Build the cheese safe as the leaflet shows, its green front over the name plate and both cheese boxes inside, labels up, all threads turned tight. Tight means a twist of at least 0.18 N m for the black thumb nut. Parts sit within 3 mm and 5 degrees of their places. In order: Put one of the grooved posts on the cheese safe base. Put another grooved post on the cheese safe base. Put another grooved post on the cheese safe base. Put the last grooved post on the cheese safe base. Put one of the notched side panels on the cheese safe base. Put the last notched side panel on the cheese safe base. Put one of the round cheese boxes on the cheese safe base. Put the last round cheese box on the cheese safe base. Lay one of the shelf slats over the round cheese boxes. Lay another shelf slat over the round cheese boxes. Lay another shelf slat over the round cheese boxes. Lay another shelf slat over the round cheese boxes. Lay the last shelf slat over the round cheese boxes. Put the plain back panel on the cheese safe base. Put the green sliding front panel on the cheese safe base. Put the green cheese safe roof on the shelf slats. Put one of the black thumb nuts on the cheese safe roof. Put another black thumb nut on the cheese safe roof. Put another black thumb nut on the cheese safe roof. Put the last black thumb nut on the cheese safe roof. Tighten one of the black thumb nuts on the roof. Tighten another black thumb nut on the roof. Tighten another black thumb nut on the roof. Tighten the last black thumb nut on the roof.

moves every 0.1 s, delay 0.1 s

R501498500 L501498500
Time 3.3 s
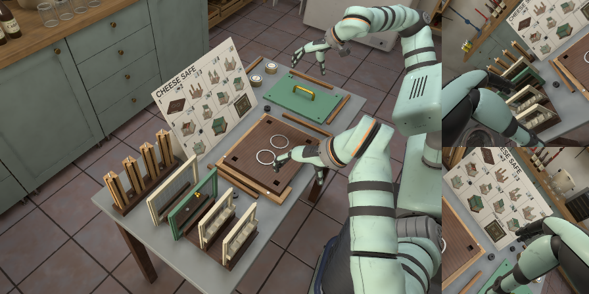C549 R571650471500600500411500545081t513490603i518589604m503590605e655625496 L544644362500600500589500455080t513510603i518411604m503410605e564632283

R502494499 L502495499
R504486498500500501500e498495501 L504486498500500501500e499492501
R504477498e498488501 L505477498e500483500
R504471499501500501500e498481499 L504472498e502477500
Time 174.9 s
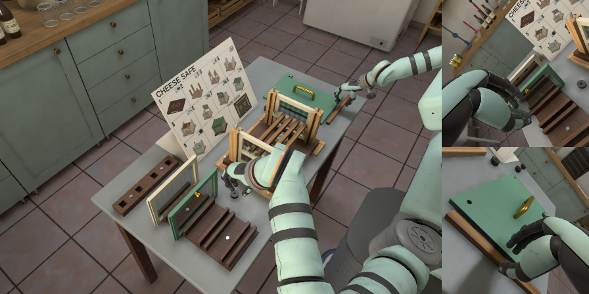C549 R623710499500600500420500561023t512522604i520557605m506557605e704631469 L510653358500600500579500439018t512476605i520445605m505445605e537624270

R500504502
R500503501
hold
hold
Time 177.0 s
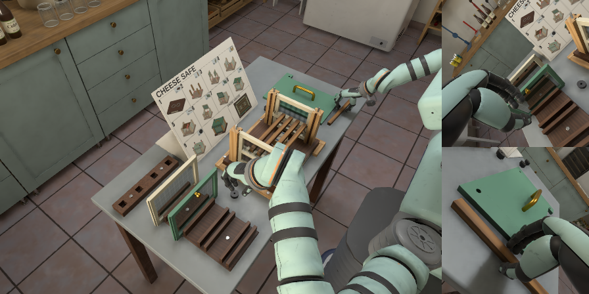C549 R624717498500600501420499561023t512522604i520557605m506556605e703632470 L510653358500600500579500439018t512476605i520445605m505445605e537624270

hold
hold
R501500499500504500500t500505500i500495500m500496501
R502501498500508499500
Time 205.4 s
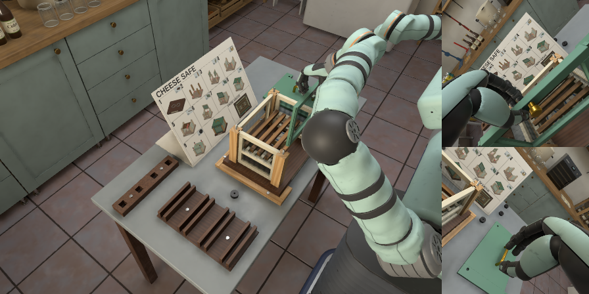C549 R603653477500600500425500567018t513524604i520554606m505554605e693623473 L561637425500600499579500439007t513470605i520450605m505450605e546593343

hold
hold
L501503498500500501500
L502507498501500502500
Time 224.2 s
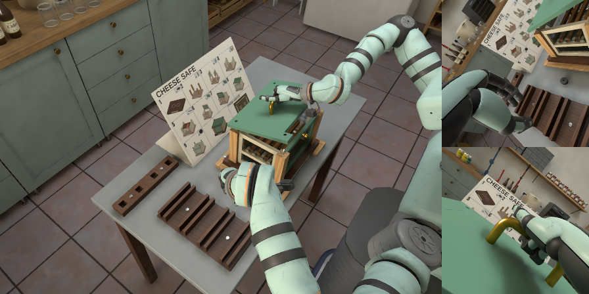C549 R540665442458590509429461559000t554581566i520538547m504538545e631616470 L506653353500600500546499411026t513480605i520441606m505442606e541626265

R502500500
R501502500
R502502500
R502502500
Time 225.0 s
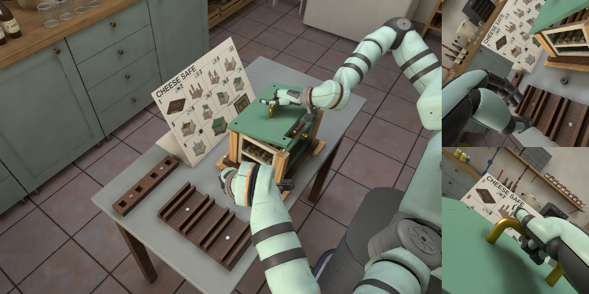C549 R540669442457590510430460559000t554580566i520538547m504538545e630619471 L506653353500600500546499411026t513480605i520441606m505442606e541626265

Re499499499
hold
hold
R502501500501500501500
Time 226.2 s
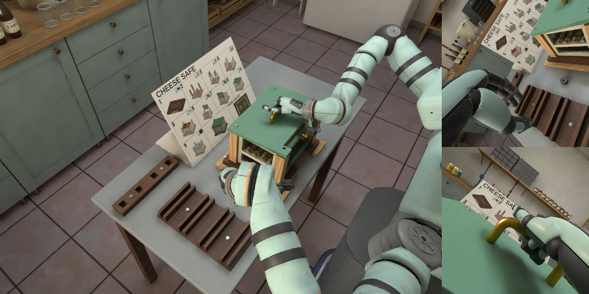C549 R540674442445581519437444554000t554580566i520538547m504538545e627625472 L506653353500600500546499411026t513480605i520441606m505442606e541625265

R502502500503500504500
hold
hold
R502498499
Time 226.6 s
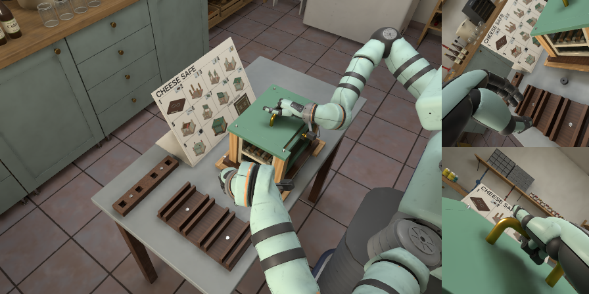C549 R540675442441577522440439551000t554580566i520538547m504538545e626627472 L506653353500600500546499411026t513480605i520441606m505442606e541626265

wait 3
R502498500i500500501m500500501
Ri499501517m500499518
R502497500i499516535m500514539
R502496500i500529537m500533544
R501496501i501534525m500531530
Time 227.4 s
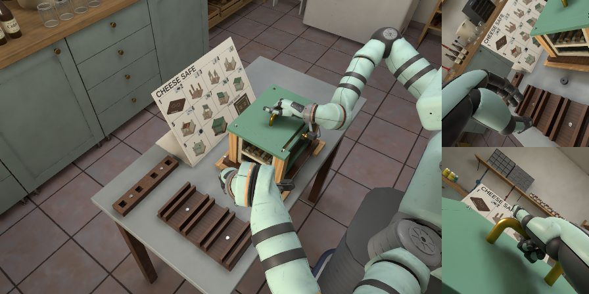C549 R540675441441577522440439551000t554580566i519538564m504536563e626627472 L506653353500600500546499411026t513480605i520441606m505442606e541626265

R500496501500500501500i501519509
Rm500510503
R501496500
R501493501
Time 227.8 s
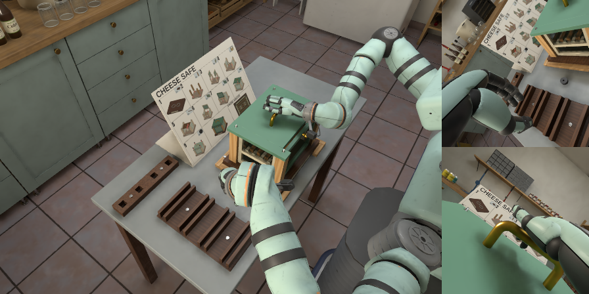C549 R540674442440577522440439551000t554580567i519568588m504567593e626626472 L506653353500600500546499411026t513480605i520441606m505442606e541626265

R501490501
R501482500e504487496
R501472500
R503465499
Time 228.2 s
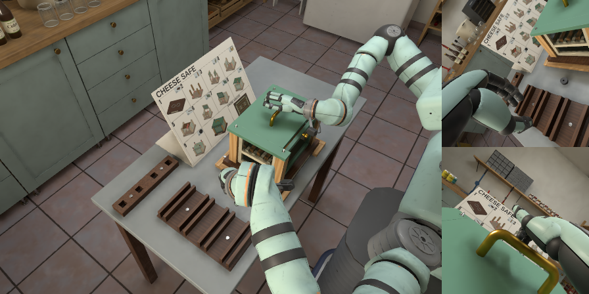C549 R540670442440577522440439551000t554580567i519568588m504570593e627623471 L506653353500600500546499411026t513480605i520441606m505442606e541626265

R504463498
R504471498
R504483498
R503492499
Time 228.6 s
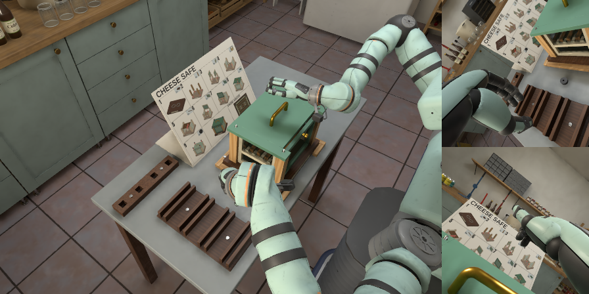C549 R540656441440577522440439551000t554580567i519568588m504570593e632616470 L506653353500600500546499411026t513480605i520441606m505442606e541625265

hold
R502498500
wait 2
Rt506492505i500502505m500501501
Rt510469521i500509513m500505505
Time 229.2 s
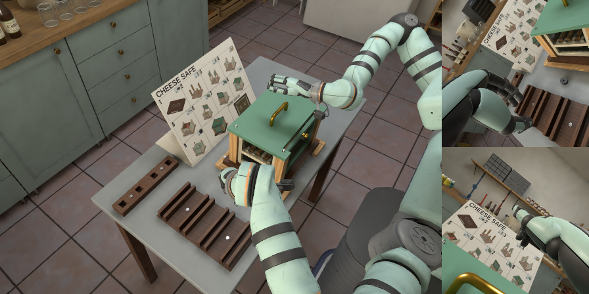C549 R541654441440577522440439551000t554580567i519568588m504570593e633615470 L506653353500600500546499411026t513480605i520441606m505442606e541625265

Rt496442534i501521514m500510509
Rt464425533m501515510
Rt452438519i500508504m501514507
Rt464461505
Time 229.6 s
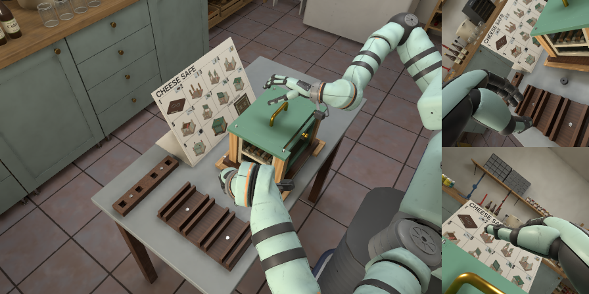C549 R541654441440577522440439551042t554529599i520587604m504581603e633615470 L506653353500600500546499411026t513480605i520441606m505442606e541625265

Rt484481497i500500501
Rt491492498i500501500
R501497501t494503500i500496501m500497500
R502493506499498498500t495510501i500490501m500491500
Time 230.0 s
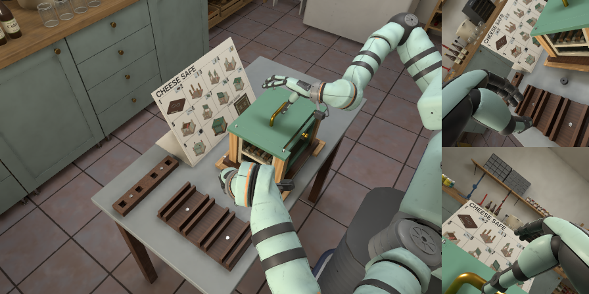C549 R541654441440577522440439551081t517491604i520588605m505590606e633615470 L506653353500600500546499411026t513480605i520441606m505442606e541625265

R503488513498495496500t498514501i500488501m500488500
R504488522498491493500t499512500i500490500m500489500e529497509
R505491530497488491500t500510499i500491499m500489499e535500511
R505499537497486489500t500510499i500491499m500489499e533505511
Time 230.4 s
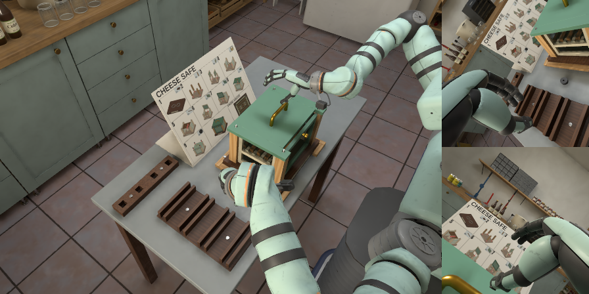C549 R541651446444581516432444548061t513504605i520576606m505579606e640614473 L506653353500600500546499411026t513480605i520441606m505442606e541625265

R505508542497484487500t500506500i500491500m500489500
R506516545498482486500t500505500i500495500m500495500
R506522546499481485500i500497500m500496500
R505524548500481485500t500506500i500497500
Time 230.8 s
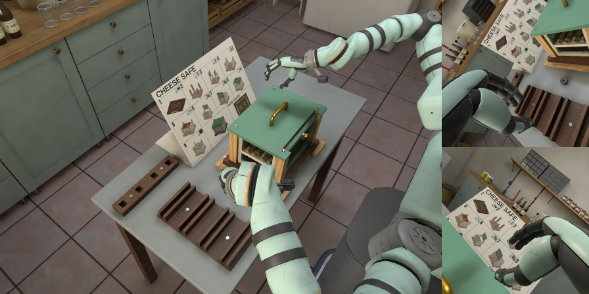C549 R543655463459591502413461531041t513513604i520566605m505566605e653616477 L506653353500600500546499411026t513480605i520441606m505442606e541626265

R504524547502481486500t500501500i500499500
R504527540503482488500t500506500i500496500m500497500
R504531533503485489500t500498500i500501500m500499500
R504537525503488491500t500498500i500501500
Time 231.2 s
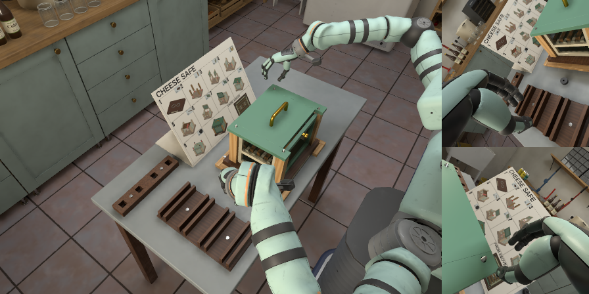C549 R545667483480598495402481504035t513516604i520563605m505564605e650625480 L506653353500600500546499411026t513480605i520441606m505442606e541626265

R504543520503491493500
R503547519503492494500
R503550519503492494500e480529500
R502551516503493495500e481529498
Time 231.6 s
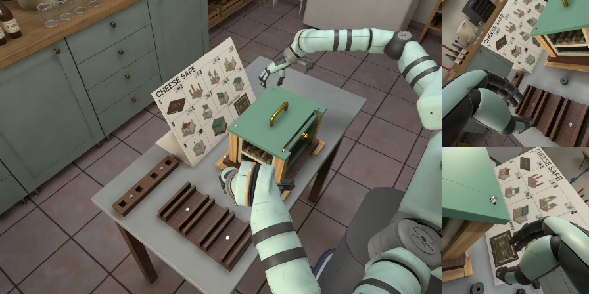C549 R547686494493600497401493488037t513515604i520564605m505564605e643637482 L506653353500600500546499411026t513480605i520441606m505442606e541626265

R502548512503495497500e483529498
R502539508502496498500
R503528505502497498500
R502514503
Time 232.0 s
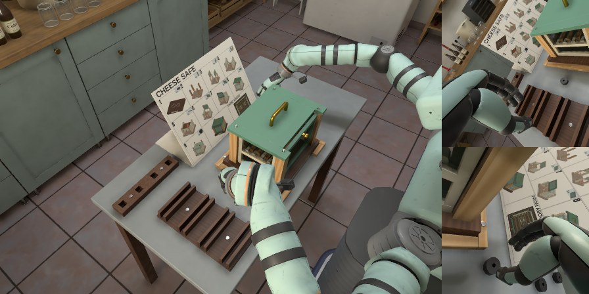C549 R547707500499600499402499479037t513514604i520564605m505564605e637649481 L506653354500600499546499411026t513480605i520441606m505442606e541626265

R501503501
hold
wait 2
R501498499
R500498499
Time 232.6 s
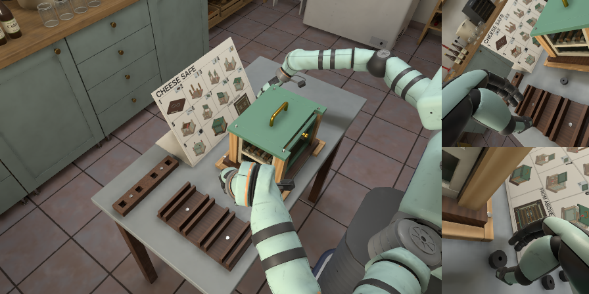C549 R547712501500600500402500478037t513514604i520564605m505564605e635652480 L506653353500600500546499411026t513480605i520441606m505442606e541626265

hold
hold
hold
R502505498
R502513497499500501500
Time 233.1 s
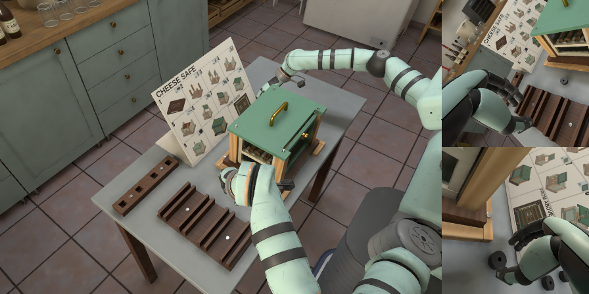C549 R547711501500600500402500478037t513514604i520564605m505564605e635652480 L506653353500600499546499411026t513480605i520441606m505442606e541626265

R502514498
R501511499
R501505499
hold
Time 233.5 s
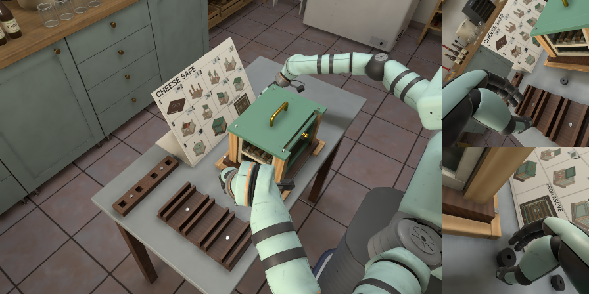C549 R547717500500600499402499478037t513514604i520564605m505564605e635655480 L506653353500600499546499411026t513480605i520441606m505442606e541626265

hold
R502499500501500500500t500503500i500497500m500498500
R502500501t500508500i500492500m500492500
R501501501t500504500i500496500m500496500
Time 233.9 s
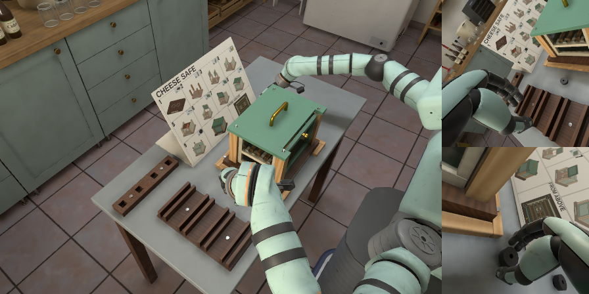C549 R547718500500600500402500478034t513516604i520563605m505563605e635656480 L506653353500600500546499411026t513480605i520441606m505442606e541626265

Rt500505499
Rt500501500i500498500m500498500
R502497499t500503500i500495500m500495500
R502489498t500503500
